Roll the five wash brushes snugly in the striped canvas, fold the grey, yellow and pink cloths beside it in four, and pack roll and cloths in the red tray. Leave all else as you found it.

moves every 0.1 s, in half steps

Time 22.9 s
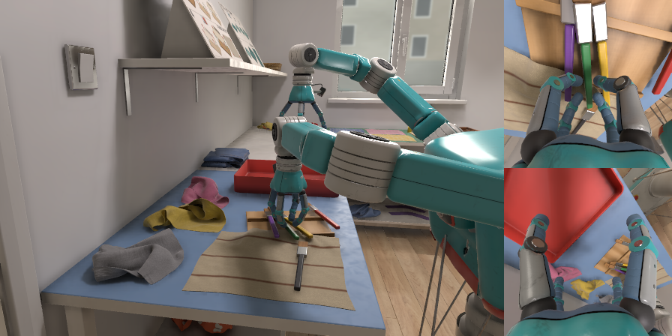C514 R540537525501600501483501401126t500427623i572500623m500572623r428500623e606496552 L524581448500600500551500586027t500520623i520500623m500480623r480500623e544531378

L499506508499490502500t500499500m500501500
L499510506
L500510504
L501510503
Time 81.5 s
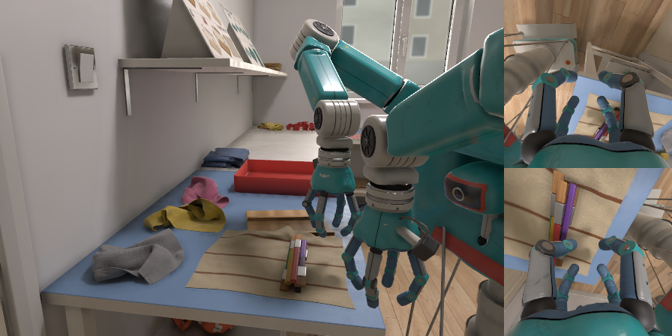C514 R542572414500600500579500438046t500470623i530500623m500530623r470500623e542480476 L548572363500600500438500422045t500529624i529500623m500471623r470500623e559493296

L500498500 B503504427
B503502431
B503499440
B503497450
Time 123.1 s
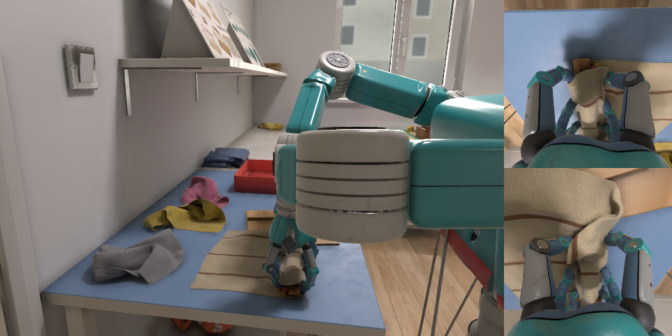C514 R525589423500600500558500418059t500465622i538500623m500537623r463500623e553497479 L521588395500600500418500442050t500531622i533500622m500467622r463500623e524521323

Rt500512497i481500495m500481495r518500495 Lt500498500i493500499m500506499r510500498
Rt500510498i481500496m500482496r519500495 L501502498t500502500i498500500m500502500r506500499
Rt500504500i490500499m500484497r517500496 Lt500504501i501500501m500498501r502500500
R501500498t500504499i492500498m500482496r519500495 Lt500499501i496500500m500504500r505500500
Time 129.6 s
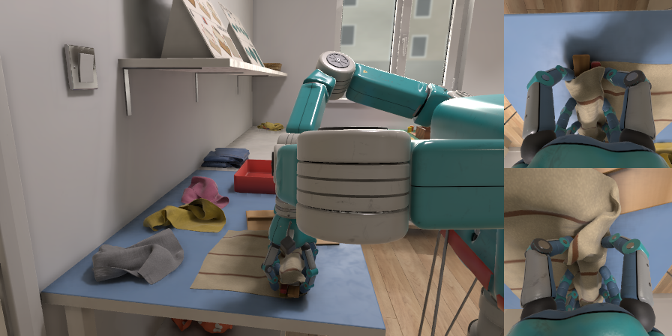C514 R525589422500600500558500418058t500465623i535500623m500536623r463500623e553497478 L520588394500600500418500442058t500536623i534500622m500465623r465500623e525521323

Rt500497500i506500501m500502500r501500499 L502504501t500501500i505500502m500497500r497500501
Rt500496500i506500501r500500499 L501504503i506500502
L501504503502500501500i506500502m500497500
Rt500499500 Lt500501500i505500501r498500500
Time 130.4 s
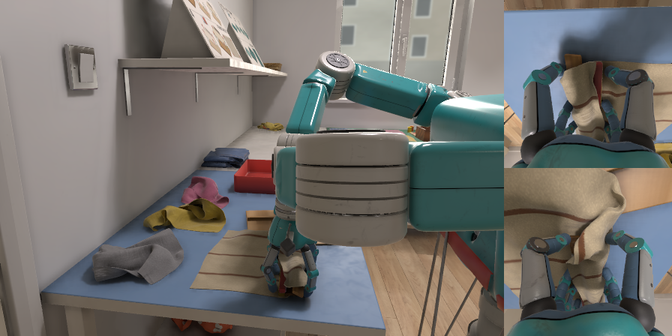C514 R525589422500600500558500418071t500458623i542500623m500543623r459500623e553497478 L520589395500600500418500442068t500540623i542500624m500458623r458500623e524522323

Ri502500500m500503500r494500501
Ri501500500m500500499r499500500 Lm500501500r501500500
Rt500497500i503500500m500502500r499500500 L501496503t500502500i501500500m500499500r499500500
R501498498
Lm500499500r499500500
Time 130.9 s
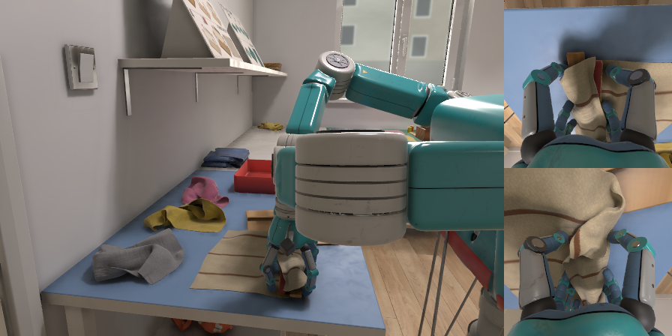C514 R525589422500600500558500418077t500455623i545500623m500545623r455500623e553497478 L520588395500600500418500442071t500542623i542500623m500457623r457500623e524522324

Li501500500
Rt500497500i503500500m500503500r497500500 Lt500502500i503500500m500498500r498500500
L502498501
Rr497500500
hold
L500500500
R500502500 L501502503
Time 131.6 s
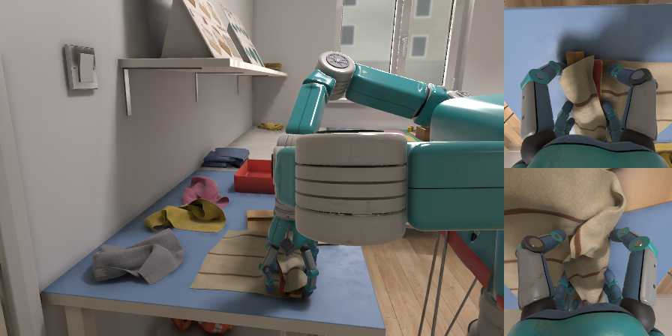C514 R525589422500600500558500418084t500452623i548500623m500548623r452500623e553498478 L520589395500600500418500442075t500544623i545500623m500456623r455500623e524522324

R500504500 L502506505
R502506501 L502506505
R503504499 L503506503
hold
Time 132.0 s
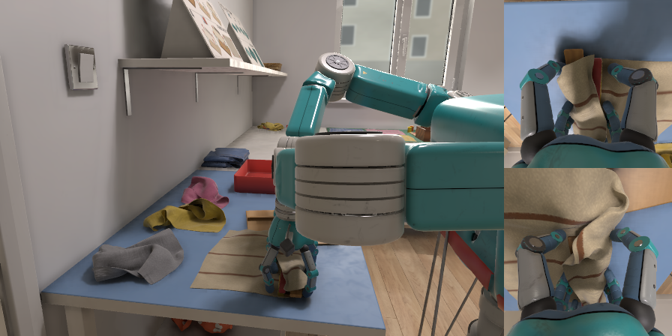C514 R525591422500600500558500418083t500452623i548500623m500548623r452500623e552498478 L520589396500600500418500442076t500545623i545500623m500456623r456500623e524523325

Li499500500r499500501
R500498500500500500500
Rt500499500
hold
Li498500500r498500501
Rt500502500i497500500m500497500r503500500 Lt500498500i497500500m500502500r502500500
R501498503t500506500i491500500m500491500r509500500 Lt500494499i492500499m500508499r508500499
Rt500509499i488500499m500488499r512500499 Lt500492499i488500499m500512499r512500499
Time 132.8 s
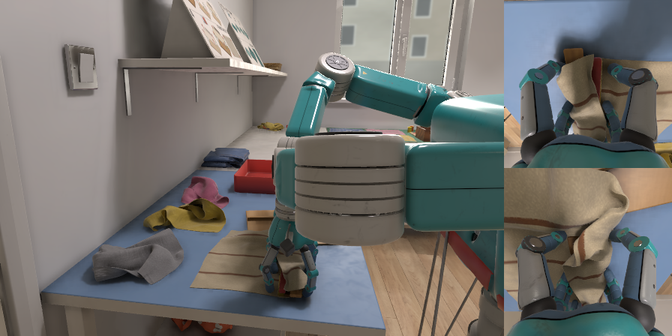C514 R525591422500600500558500418079t500454623i546500623m500546623r454500623e552498478 L520589396499600501418500442073t500544623i545500623m500457623r457500623e524523325

Ri489500499 Lt500492499i488500499m500511499r512500499
R501498498t500507499m500493499r507500499 Lt500493499i490500499m500509499r510500499
Rt500505500i493500500m500498500r505500500 Lt500496500i494500500r508500500
Rt500502500i497500500m500502500r501500500 Lt500501501i500500501m500501501r502500501
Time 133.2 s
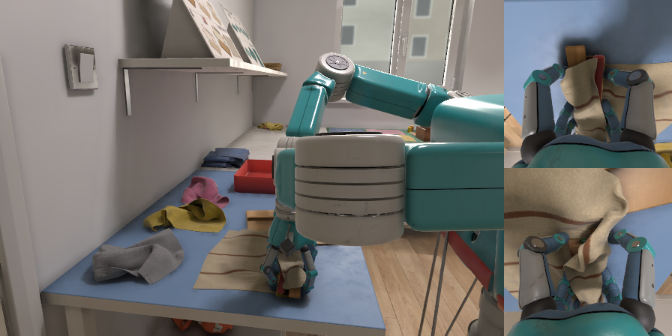C514 R525591422500600500558500418069t500457623i543500623m500539623r459500623e552498478 L520589396499600501418500442061t500537622i538500622m500462623r462500622e524523325

Ri498500500m500503500r500500501
Rt500502500i498500500 Lr501500500
Rt500501500i499500500m500499500r501500500 Lm500501500r500500501
Rt500505500i493500500m500493500r507500499 Lt500496499i494500499m500506499r506500499
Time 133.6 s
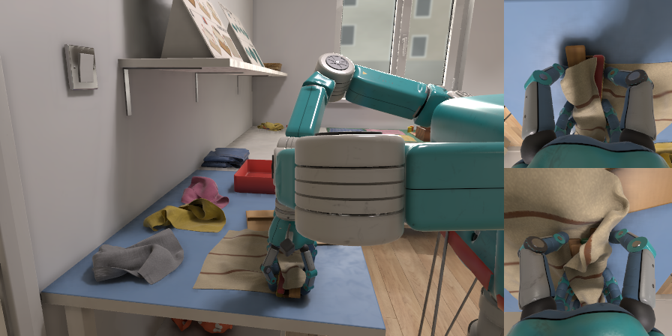C514 R525591422500600500558500418072t500456623i545500623m500541623r458500624e552499478 L520589396500600501418500442063t500538623i539500623m500461623r461500623e524523325

R502498501t500508499i487500499m500488499r512500498 L504506500t500492499i488500498m500512498r511500498
hold
Rt500509499m500490498r512500498 Lr511500498
Ri488500498m500490498
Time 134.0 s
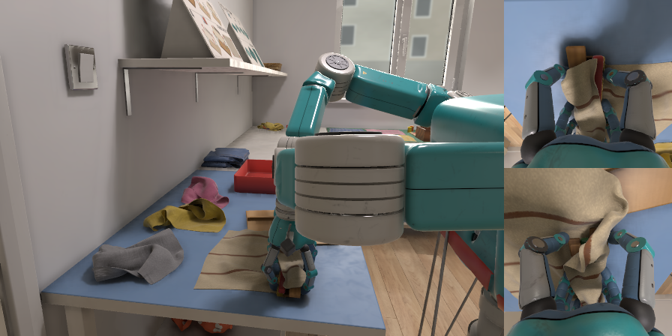C514 R525591422500600500558500418067t500457623i543500623m500537623r459500623e552498478 L520589396500600501418500442060t500536623i537500623m500463623r462500623e524523325

Lt500493499i489500498r512500498
Lm500512498
hold
hold
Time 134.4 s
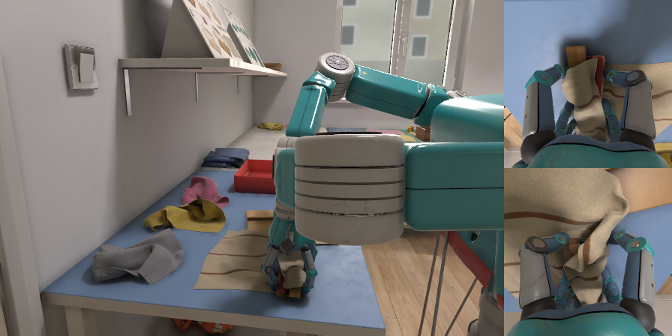C514 R525591422500600500558500418066t500457623i542500623m500536623r460500623e552498478 L520589396499600501418500442060t500536623i537500623m500463623r462500623e524523325

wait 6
L504506500
hold
hold
hold
R501498503
hold
hold
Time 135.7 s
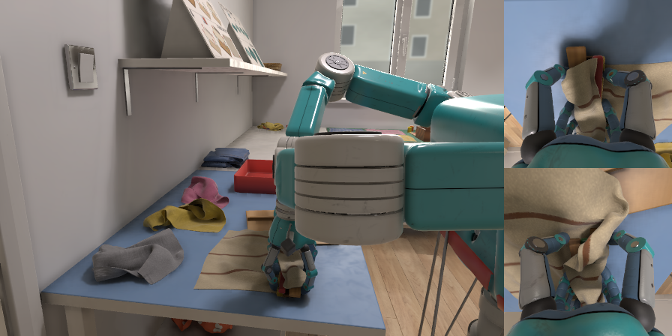C514 R525591422500600500558500418066t500457623i541500622m500536623r460500623e552498478 L520589396499600501418500442060t500536623i537500623m500463623r462500623e524523325

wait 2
R501496498 L503502497
R501492494 L505498494499500497500
R502490490 L505496489
R503490488 L506496487
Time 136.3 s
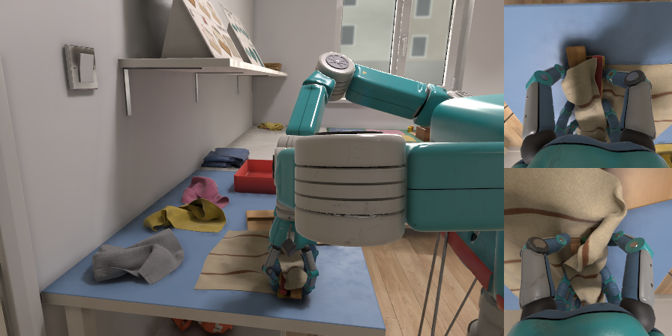C514 R525589421500600500558500418060t500462623i538500622m500535622r462500623e552498477 L521589395500600500419500442059t500535623i537500623m500463623r462500623e524522324

R503494488t500509499i490500499m500490498r512500498 L503496488
R501498487t500506499i489500499m500490498r512500498 L503496488
R501498487 L501496487
R501498487t500507499m500489498 L503496488
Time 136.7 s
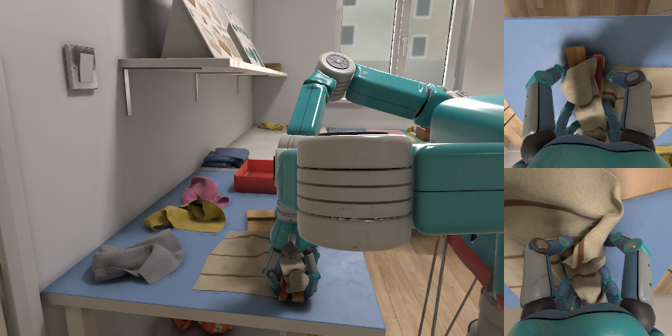C514 R525589419500600500557500418056t500465622i537500623m500534623r462500623e552498476 L521589392500600500419500442059t500535623i537500623m500463623r462500623e525522322

R503498488r513500498 L503496488
R503500488t500504500i489500498m500488498r515500498 L503498488
R501502487t500503500i489500498r516500497 L503498488
R502502490i489500498m500487498 L502500490498502499500
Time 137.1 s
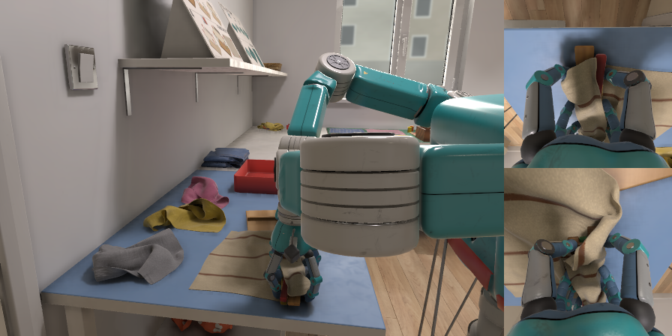C514 R525589416500600500557500418049t500471622i535500623m500533623r462500624e552499474 L521589390500600500419500441058t500535623i537500623m500464623r461500623e525522319

R502502495t500502499i488500497m500487497r517500496
Rt500502499
R500498500500500500500r518500496 L500498500500500500500
Rm500487497
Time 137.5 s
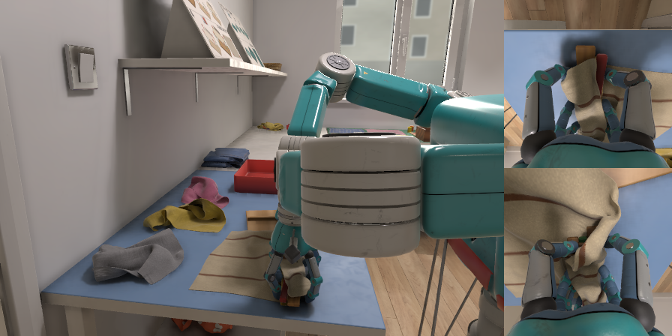C514 R525589416500600500556500417047t500473621i532500622m500533623r462500624e552499473 L521589390500600500420500441058t500535623i537500623m500464623r461500623e525522319

Rt500501500
R503498499i494500499m500486496
Rt500501500
Rt500501500r518500496
hold
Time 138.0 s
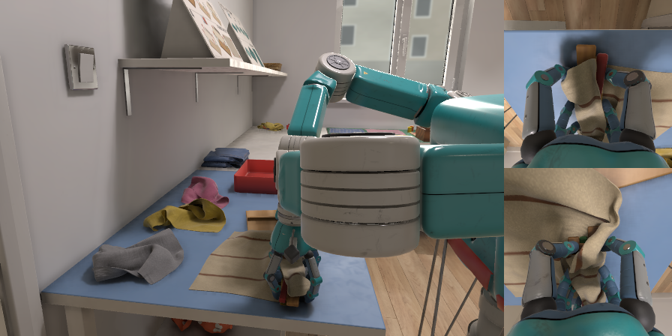C514 R525589416500600500557500418046t500474621i528500622m500533623r462500624e552499473 L521589390500600500419500441058t500535623i537500623m500464623r461500623e525522319

Rt500501500
hold
R502502496t500501500i494500499m500485496 L503498497
R503506493500498500500r519500496 L503498493500504500500
R504510491t500501500 L503498493
R502510495500498500500t500501500 L502498496
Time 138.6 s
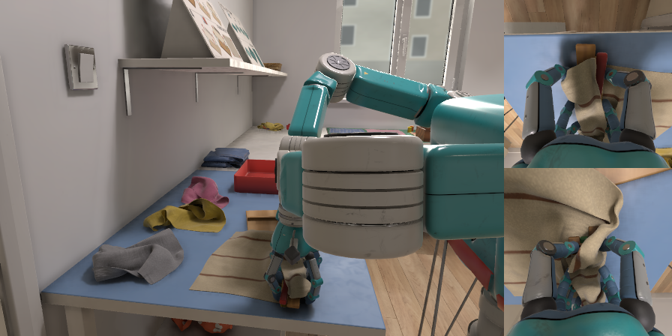C514 R526589415500600500557500418046t500474621i528500622m500534623r462500624e552499473 L521589389500600500419500442058t500535623i537500623m500464623r461500623e525522318

Rt500501500 L501498498500502500500
R503510499
Rt500501500m500484496
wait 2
Ri494500499r519500496
Lt500493498i489500498r513500498
Lt500495499i492500499m500508498r510500499
L501498498t500501500i499500500m500501500r503500500
Lt500505500i504500500m500496500r498500500
Lt500505500m500496500
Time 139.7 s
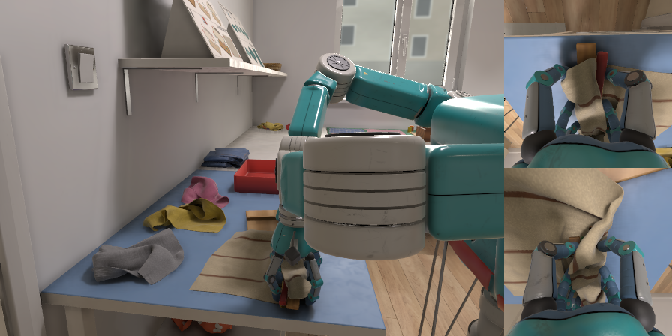C514 R526589415500600500558500418045t500475621i527500622m500534624r462500624e552499473 L521589388500600500418500442061t500537623i538500623m500463624r460500623e525522318

L500498496t500508500i507500500m500492500r495500500
Rt500501500 Lt500505500m500495500
Lt500505500i507500500m500494500r494500500
L499498497i503500500r494500500
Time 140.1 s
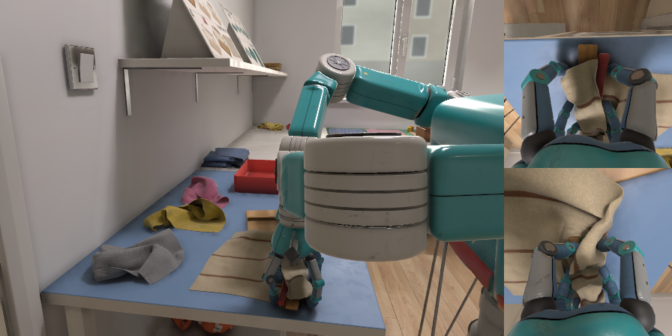C514 R525589415500600500558500418045t500476621i527500622m500534624r462500624e552499473 L521589388500600500418500443074t500544623i545500623m500456624r457500623e525522317

Ri494500499m500483496 L499498493r494500500
L499496488t500501500r495500500
Rr520500496 L498496486t500501500
Ri494500499 L498496486i501500500r499500500
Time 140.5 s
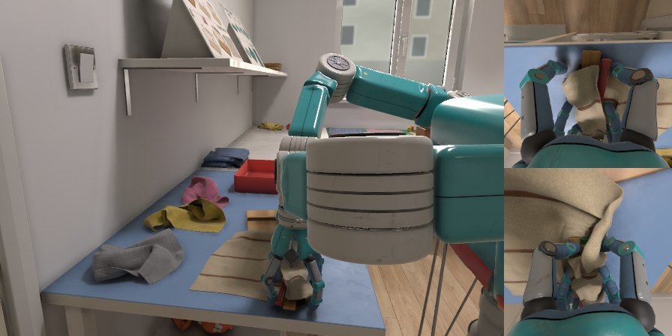C514 R525589415500600500558500418045t500476621i527500622m500534624r462500624e552499473 L521589386500600500418500443078t500546623i546500623m500454623r451500623e526522315

L499496487r502500500
Ri494500498r520500495 L499494487503500499500
Rt500501499 L499488488505500498500
L499480493507500499500
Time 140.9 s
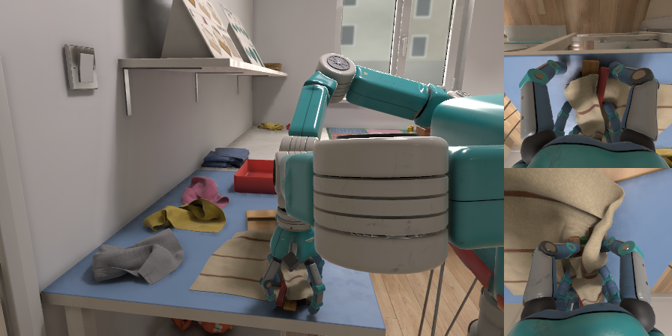C514 R525589414500600499558500419045t500476621i527500621m500534624r463500624e552499473 L520588383501600502418501443079t500546623i547500623m500454623r452500623e527521311

Rt500501500i494500499 L500476496509500500500r501500500
L499476493510500498500
L500478491510500498500
L500478491510500498500i499500500
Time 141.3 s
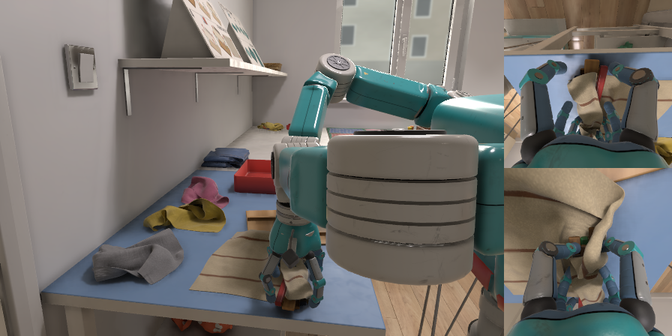C514 R525589414500600499558500419044t500477621i526500622m500534624r463500624e552499473 L520583382502600508418506443079t500546623i547500623m500454623r453500623e528520306

L498480490510500498500t500496500i494500500m500506500r506500500
Ri494500498m500482495 L498480490510500498500t500497500i497500500m500503500r503500500
Rr520500495 L499480488510500498500t500499500i499500500m500501500r501500500
L498482486509500500500t500495499i493500499m500506499r507500499
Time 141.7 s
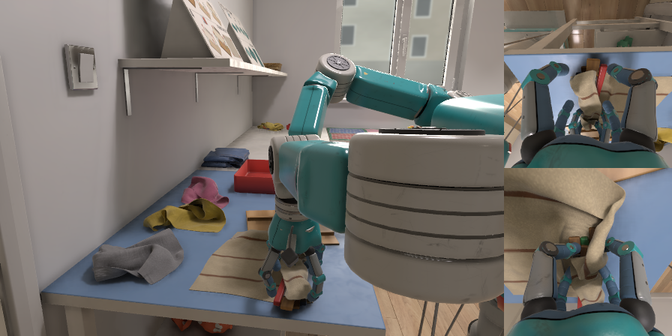C514 R525589414500600499558500419044t500477621i526500622m500534624r463500624e552499473 L520579380503599516418511444073t500544623i544500623m500457624r456500623e530519301

L498482484510500498500t500497500i497500500m500503500r503500500
L498484484510500498500t500495500i495500500m500505500r505500500
L497486483510500498500t500495500i495500500m500505500r505500500
L497486481510500498500m500505500r505500500
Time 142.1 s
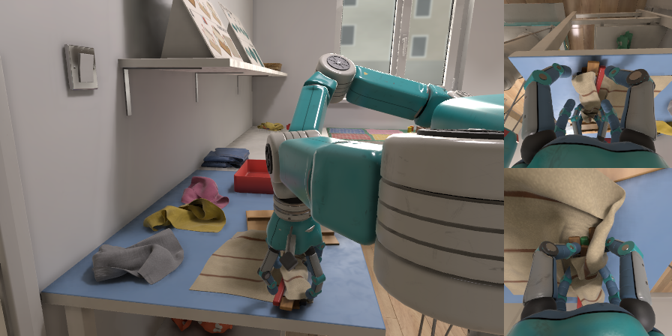C514 R525589414499600499558500419044t500477621i526500621m500534624r463500624e552499473 L519576377504597523418516445064t500539623i539500623m500462623r461500623e533518294

L496490479510500498500t500495500i495500500m500505500r505500500
L496492479509500500500t500492500i495500500m500505500r508500500
L496496479509500500500t500496500i495500500m500505500r505500500
L496500479510500498500t500493500i492500500m500509500r508500500
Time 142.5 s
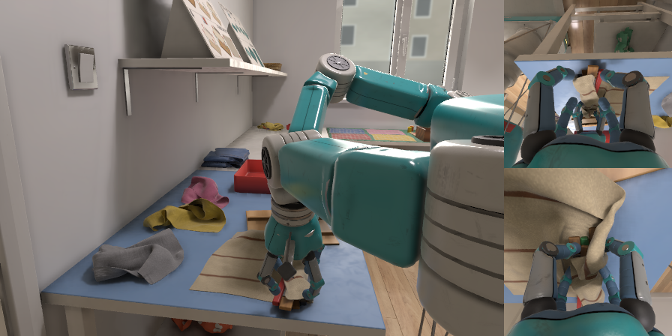C514 R525589414499600499558500419044t500477621i526500621m500534624r463500624e552499473 L518575372505595529418521446051t500532623i533500623m500467623r468500623e537518288

L498504479510500498500i495500500m500505500r504500500
L498506479510500498500t500492500i492500500m500508500r508500500
L497510483510500498500t500496500i495500500r504500500
L498514486510500498500t500492500i492500500m500509500r508500500
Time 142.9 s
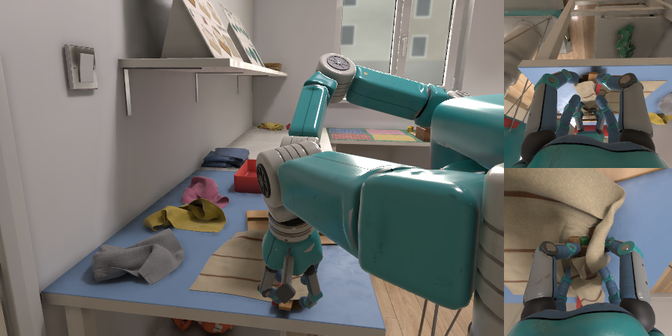C514 R525589414499600499558500419044t500477621i526500621m500534624r463500624e552499473 L517577368507593536419526448036t500525623i526500623m500475623r474500623e541520282

L499516488510500498500t500496500i495500500m500505500r504500500
L500516489509500500500t500496500i495500500m500506500r505500500
L499510493t500496500i495500500m500504500r505500500
hold
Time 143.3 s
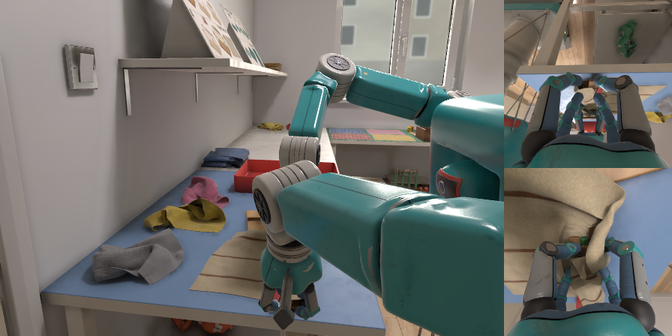C514 R525589414499600499558500419044t500477621i526500621m500534624r463500624e552499473 L517580366507591542419530449025t500520623i520500623m500481623r480500623e543522279

Lt500498499i496500499m500504498r503500499
Lt500494498i491500497m500510496r508500497
Lt500499500i498500499m500503499r502500499
Lt500496499i494500498m500506498r506500498
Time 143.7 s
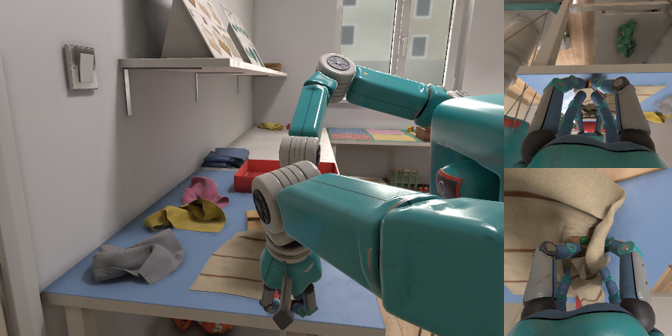C514 R525589414499600499558500419044t500477621i526500621m500534624r463500624e552499473 L517580366507591541419530449013t500515622i513500622m500488621r486500621e543522279

Lt500502502i503500502m500495502r498500502
Lt500502501
hold
hold
Li501500500
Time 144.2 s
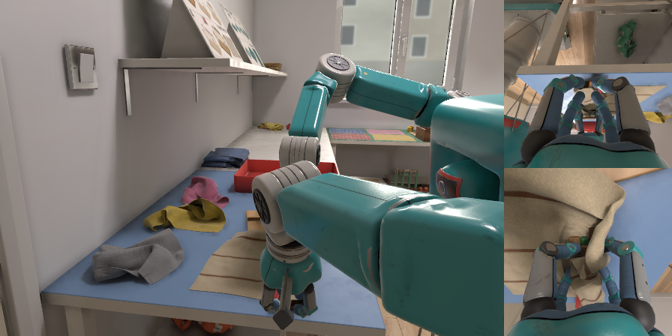C514 R525589414499600499558500419044t500477621i526500621m500534624r463500624e552499473 L517580366507591541419530449020t500517623i516500623m500484623r484500623e543522279

hold
hold
hold
hold
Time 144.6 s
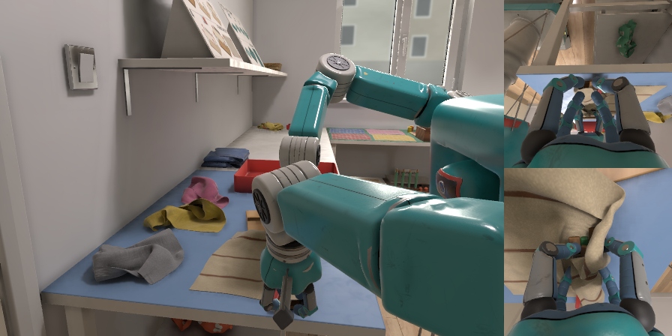C514 R525589414499600499558500419044t500477621i526500621m500534624r463500624e552499473 L517580366507591541419530449020t500517623i516500623m500483623r484500623e543522279

hold
hold
hold
hold
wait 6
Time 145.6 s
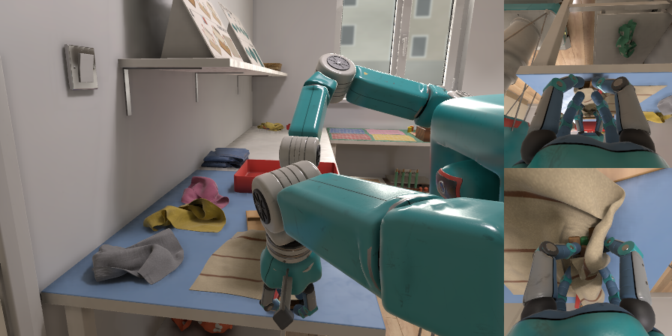C514 R525589414499600499558500419044t500477621i526500621m500534624r463500624e552499473 L517580366507591541419530449020t500517623i516500623m500483623r484500623e543522279

hold
hold
hold
hold
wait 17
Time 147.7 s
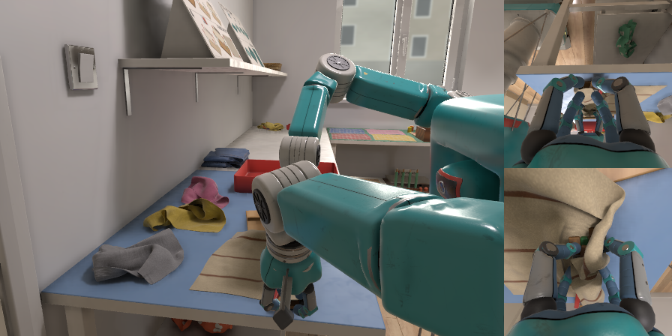C514 R525589414499600499558500419044t500477621i526500621m500534624r463500624e552499473 L517580366507591541419530449020t500517623i516500623m500483623r484500623e543522279

hold
hold
hold
hold
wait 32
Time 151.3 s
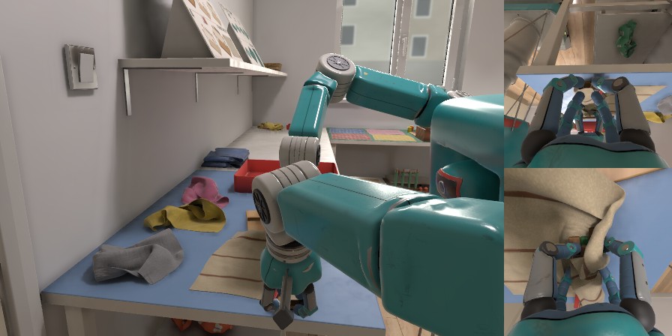C514 R525589414499600499558500419044t500477621i526500621m500534624r463500624e552499473 L517580366507591541419530449020t500517623i516500623m500483623r484500623e543522279

hold
hold
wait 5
Ri494500499 L499504502496500500500t500499500
R501510503t500498501i497500500m500486497r516500497 L495508502491500500500i499500500m500501500r501500500
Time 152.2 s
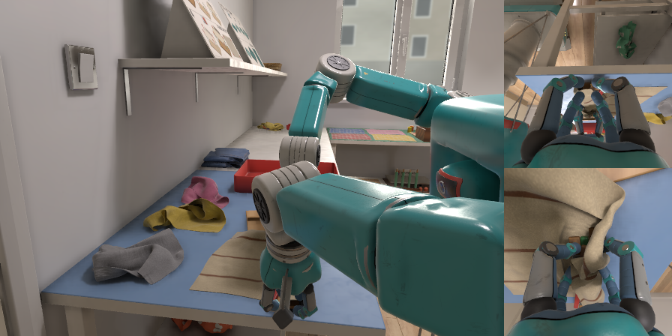C514 R525589414499600499558500419044t500477621i526500622m500534624r463500624e552499473 L517581367507592539419528449020t500517623i516500623m500483623r484500623e543522280

R499510502t500493501i504500501m500494498r509500498 L492510503491500500500r501500500
R499510502t500490502i507500502m500499500r504500499 L492510503490498502500
R499510502t500488501i512500501m500502499r500500499 L494512504490498502500
R498510504503500499500t500492501i511500502m500500499r502500499 L494510504490500502500i499500500r501500500
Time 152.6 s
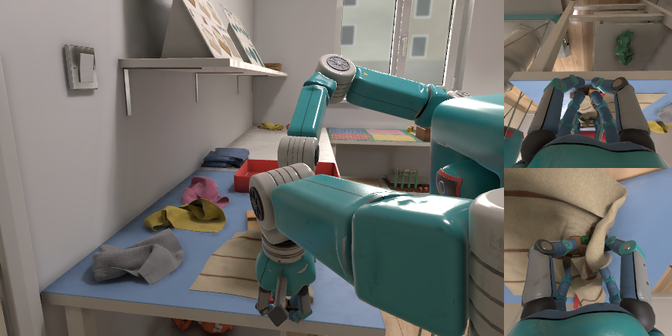C514 R525589414500600500558500418055t500468623i530500622m500536623r463500623e551499473 L515584367506594533419524446018t500516623i516500623m500484623r485500623e540523283

R497510503t500489500i515500501m500504499r498500499 L493512501490500502500t500499500m500501500
R498508504503502499500t500491501i514500502m500503500 L492512503490500502500
R498510504t500489500i516500501m500506500r495500499 L492510503490500502500t500496498i494500497m500506497r506500497
R498512504t500494500i516500501m500507500r494500500 L494510504488500501500t500499500i499500500m500501500r501500500
